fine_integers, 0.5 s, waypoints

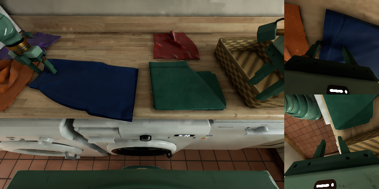R 334 -308 1089, -1 0 -100, 99 -12 -1, 41. L 556 464 929, -1 -10 -99, -7 -99 10, 72. Base. Head 0 56. Camera 146 0 1339, 56 0 -83, 0 -100 0
33425,-30769,108900,-23435,-20804,60,4094,55642,46413,92909,30369,-1043,-90,7206,0,0,0,15,9797

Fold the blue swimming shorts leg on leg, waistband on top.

33420,-30781,108894,-23434,-20805,59,4094,55616,46428,92413,30374,-1041,-83,7206,2,-19,0,15,9794
